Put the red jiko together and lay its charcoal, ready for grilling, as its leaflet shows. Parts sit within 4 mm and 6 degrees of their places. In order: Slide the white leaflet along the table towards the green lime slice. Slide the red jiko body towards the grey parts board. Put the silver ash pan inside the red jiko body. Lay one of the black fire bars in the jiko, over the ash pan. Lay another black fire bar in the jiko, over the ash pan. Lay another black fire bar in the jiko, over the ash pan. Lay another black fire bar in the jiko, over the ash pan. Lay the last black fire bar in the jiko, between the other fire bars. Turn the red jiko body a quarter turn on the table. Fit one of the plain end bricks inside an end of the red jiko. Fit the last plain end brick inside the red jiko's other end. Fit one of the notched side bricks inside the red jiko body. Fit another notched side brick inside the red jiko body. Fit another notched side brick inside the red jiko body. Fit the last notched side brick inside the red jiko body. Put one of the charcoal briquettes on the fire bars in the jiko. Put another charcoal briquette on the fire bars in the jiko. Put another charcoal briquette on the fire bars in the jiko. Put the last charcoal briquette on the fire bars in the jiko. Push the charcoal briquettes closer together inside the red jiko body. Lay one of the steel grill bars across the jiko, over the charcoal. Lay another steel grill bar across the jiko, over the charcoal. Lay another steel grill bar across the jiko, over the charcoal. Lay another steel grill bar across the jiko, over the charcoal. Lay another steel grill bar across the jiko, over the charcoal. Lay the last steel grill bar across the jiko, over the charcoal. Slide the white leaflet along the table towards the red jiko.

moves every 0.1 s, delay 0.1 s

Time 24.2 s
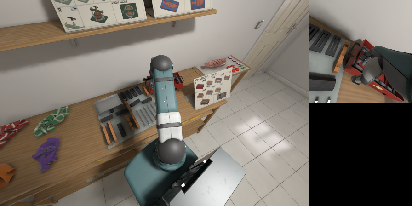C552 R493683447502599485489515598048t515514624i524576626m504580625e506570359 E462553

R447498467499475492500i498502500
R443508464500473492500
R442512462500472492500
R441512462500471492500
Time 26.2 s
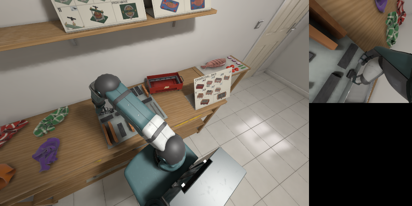C552 R398697384531585543411541482050t515514624i521579626m504580625e454574333 E462553

R500501499
R500509500
R501519501
R501522501
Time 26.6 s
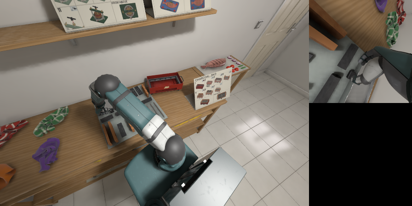C552 R398699384531585542410541483050t515514624i521579626m504580625e453575333 E462553

R500519501
R500513501
R501508499
R506503491
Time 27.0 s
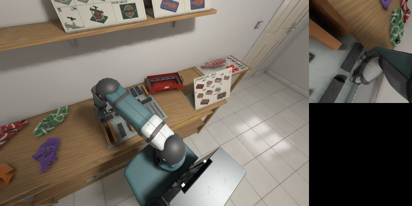C552 R398707384531585542410541483050t515514624i521579626m504580625e451581335 E462553

R511501481500499500500
R513500477500498500500
R512498479500498500500
R507492489
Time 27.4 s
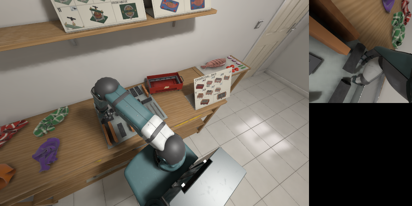C552 R402707378530585543411541481050t515514624i521579625m504580625e451578333 E462553

R501485500500499499500
R497482508500492495500
R496484511501482490500
R498489512501473486500
